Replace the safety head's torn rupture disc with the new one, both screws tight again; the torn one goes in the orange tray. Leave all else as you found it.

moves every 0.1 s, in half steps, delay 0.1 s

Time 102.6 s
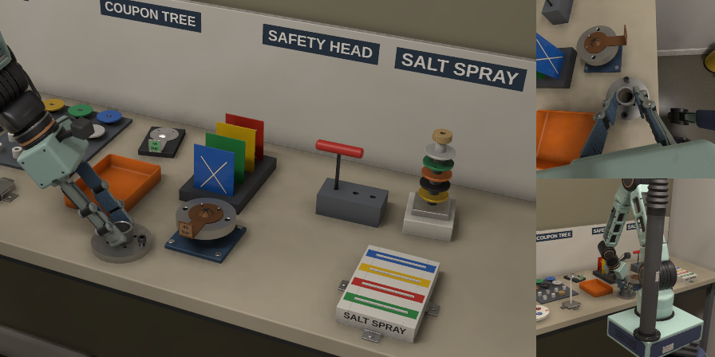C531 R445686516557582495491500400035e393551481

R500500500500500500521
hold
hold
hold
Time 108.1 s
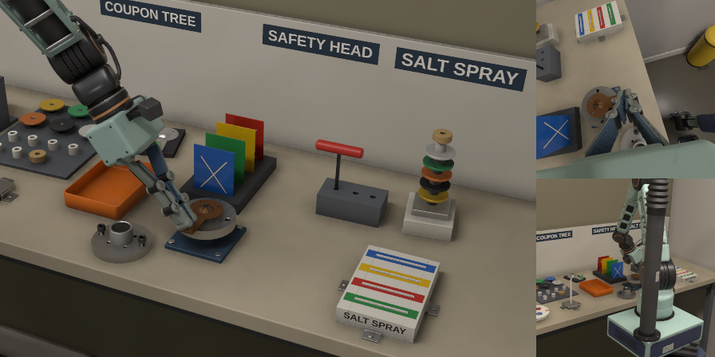C531 R472674506554582479464500407001e399551475

R500488500
R500492500
hold
R500500500
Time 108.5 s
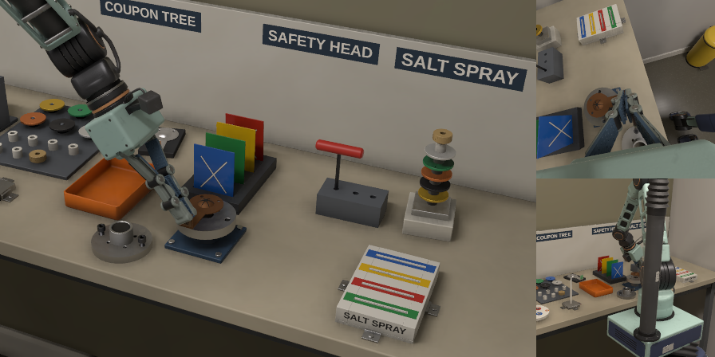C531 R472671506554582479464500407001e398550473

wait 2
R500498500
R499492502
R495484504500498500500
R488478512500496500500
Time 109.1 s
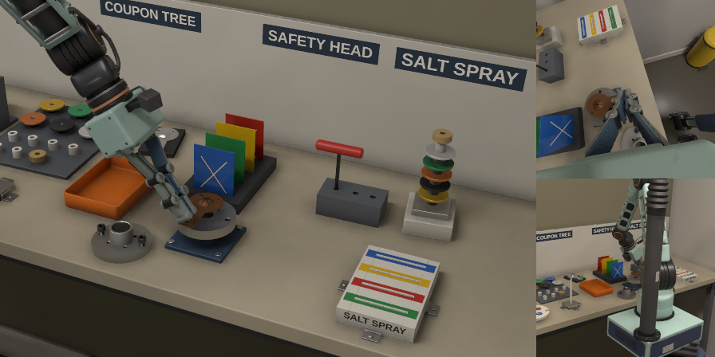C531 R472670506554582479464500407001e398550473

R473472528502492501500
R460468546500488500500
R444470562500484500500
R432478578500480500500
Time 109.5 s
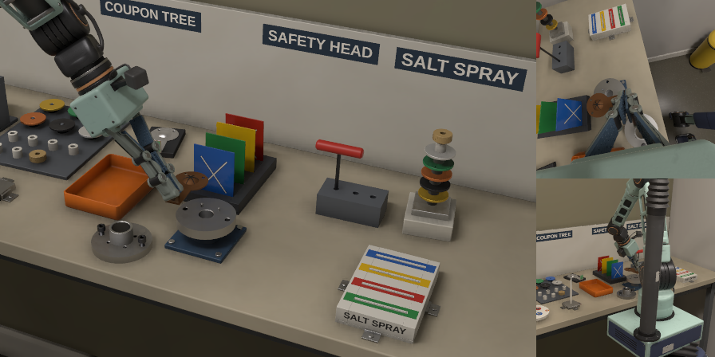C531 R465664514555582483471500404001e394547470

R427490582500478500500
R424504582500478500500
R429522578500478500500
R434538574500478500500
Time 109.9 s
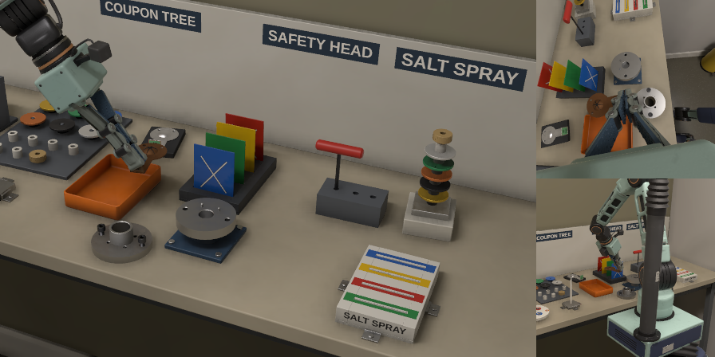C531 R447664533557582493489499401001e389548476

R442548565502480501500
R452548552502482501500
R466538536502486501500
R478524521502492501500
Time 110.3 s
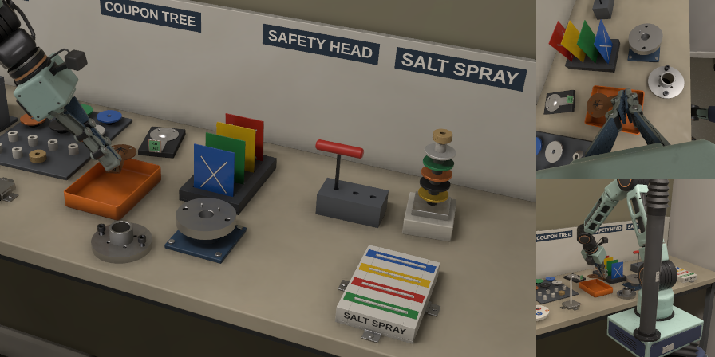C531 R436674545558582501502500400001e389552485

R490510508
hold
hold
hold
hold
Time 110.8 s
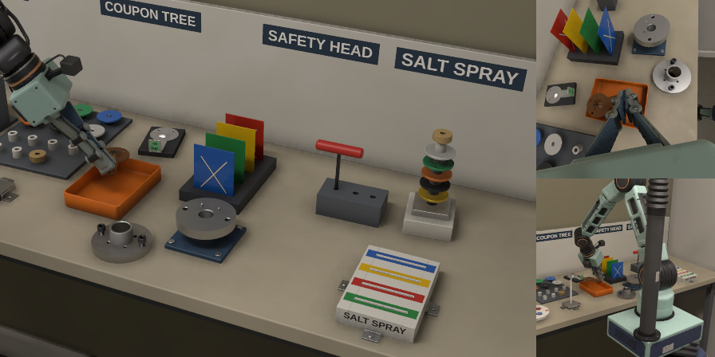C531 R435675546557582502503500400001e389553486

R503504499e509502501
R504510498500498500500
R506520494
R506526494500498500500
R505528496
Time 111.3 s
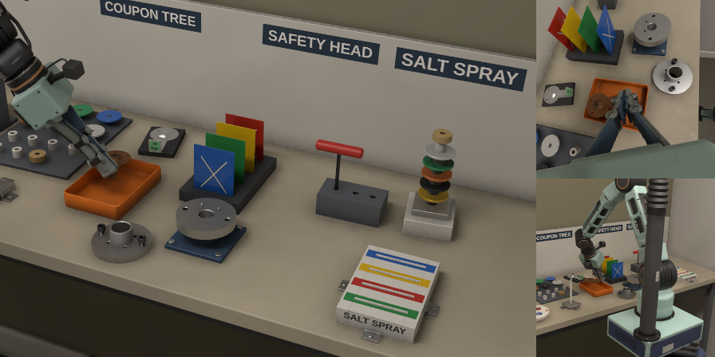C531 R436678546557582503504500400001e391554488

R504526498
R501524498
R501522498
R500518500
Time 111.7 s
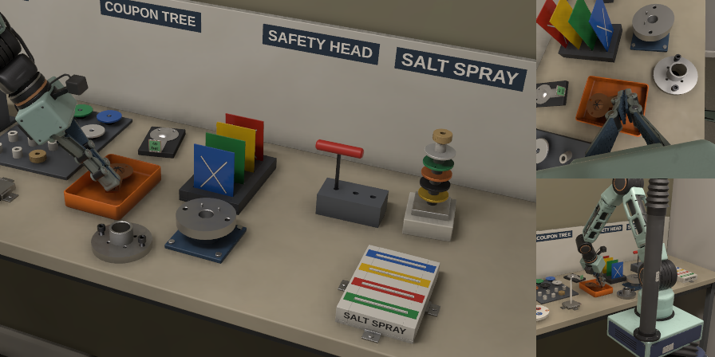C531 R436683545557582503505500400001e392556490

R500518500
R500512500
R500506500
R500502500
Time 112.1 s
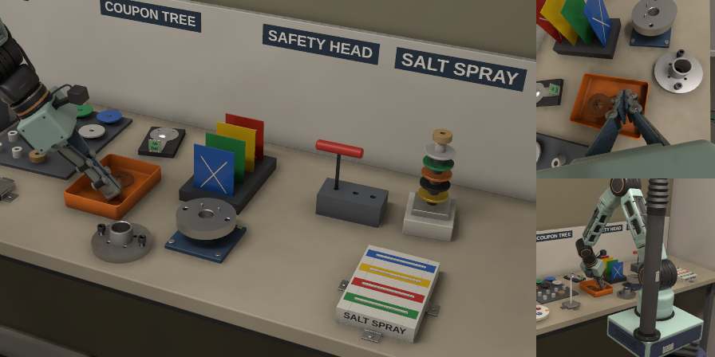C531 R437687545557582503505500400001e392558493

hold
hold
R500500500498500499510
R500500500498500499508
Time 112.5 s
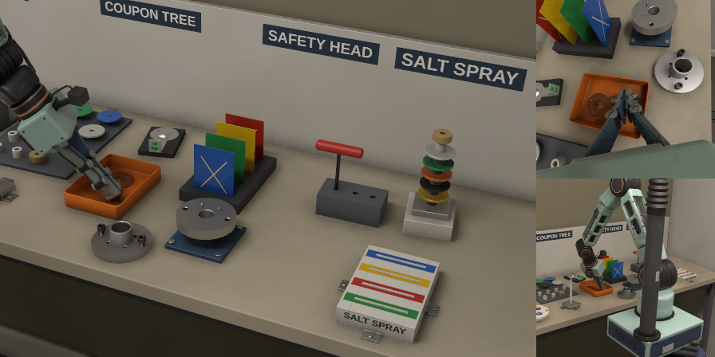C531 R437687545557582503505500400001e392558493

hold
hold
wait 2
R500496500
R500490500
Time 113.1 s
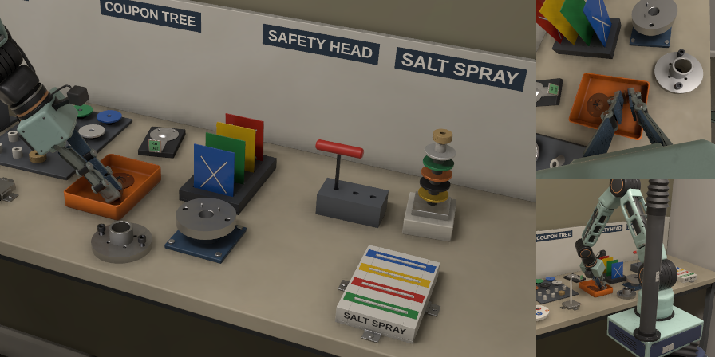C531 R437687545558582502505499400014e392558493

R500478500
R500470500
R500462500
R501460505
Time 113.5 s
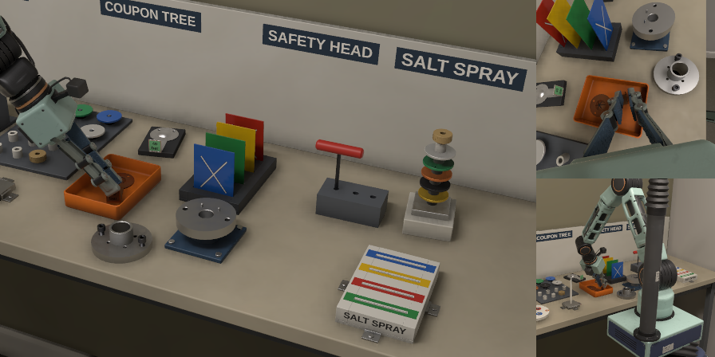C531 R437683545558582502505499400014e392556491

R505464522501502498500
R512474542501506498500
R519484573500510496500
R527492594500512493500
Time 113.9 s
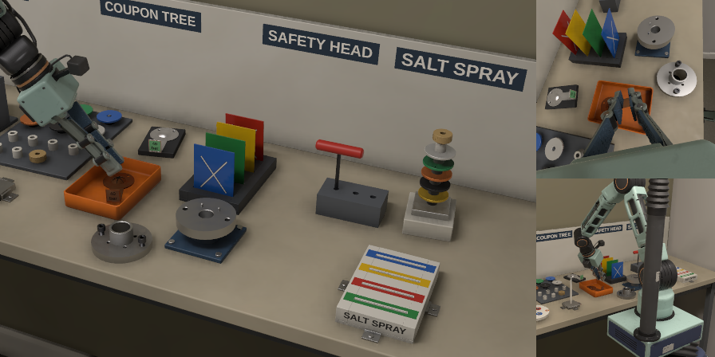C531 R438675550558581502503500400014e391555489

R529498609500512493500
R530502612501514494500
R527502605501514494500
R525504593501510494500
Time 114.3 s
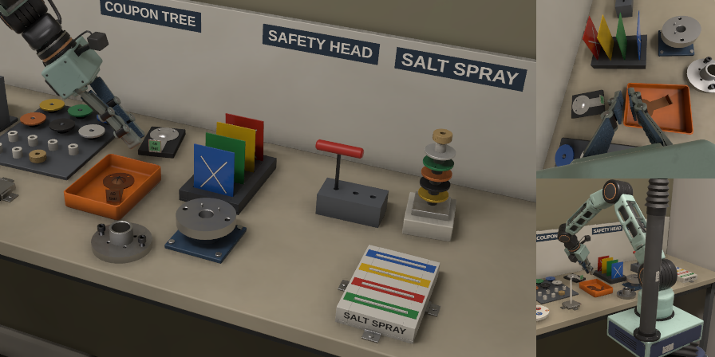C531 R444674572561579495493499400014e395568505

R519502565501506494500
R511500540502504497500
R506498518
hold
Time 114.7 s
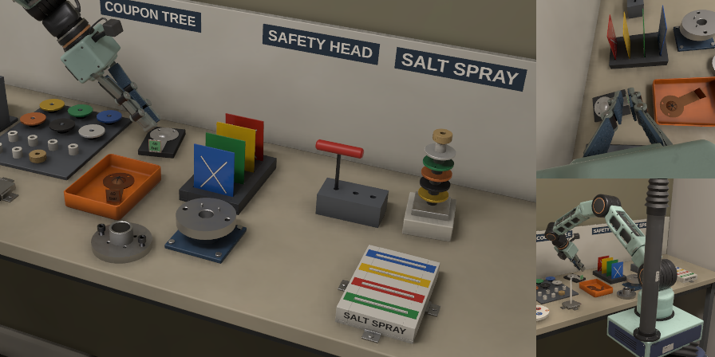C531 R448675588563577490485500401014e396582516

R500500500501498498500
hold
hold
hold
